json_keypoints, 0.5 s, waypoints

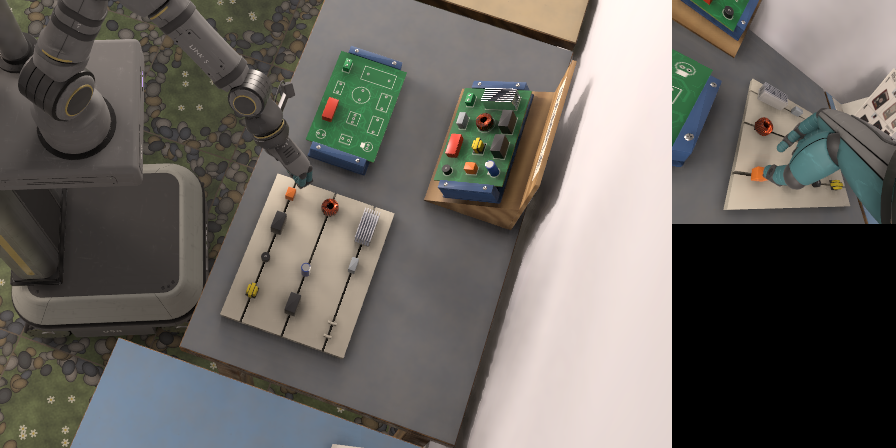R 473 -131 70, 0 0 -100, 62 -79 0, 12, tips 13 22 105, 13 57 105, 5 37 62. Base. Camera 437 -818 1687, 6 34 -94, 100 -6 4
{"arm": {"points": [472.4, -131.1, 190.0, 463.0, -118.6, 69.9, 482.7, -143.6, 70.0], "thumb": [12.9, 22.3, 104.6], "index": [13.1, 56.7, 105.0], "middle": [5.2, 36.6, 61.9]}, "base": [0.0, 0.0, 0.000]}

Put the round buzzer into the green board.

{"arm": {"points": [412.3, -262.1, 167.1, 407.1, -247.4, 47.1, 419.0, -276.1, 47.1], "thumb": [13.1, 22.5, 104.7], "index": [13.0, 56.2, 105.0], "middle": [5.4, 36.4, 61.6]}, "base": [0.1, 0.1, 0.000]}
